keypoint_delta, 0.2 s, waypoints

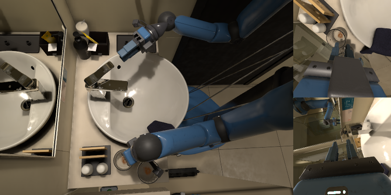R -40 654 388, -76 18 -62, 14 98 11, 28. L 3 762 24, -20 98 -5, 83 19 52, 22. Camera 909, 7 95 32, 100 -8 0

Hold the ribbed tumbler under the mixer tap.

R496501497 L498503500504501500503502500
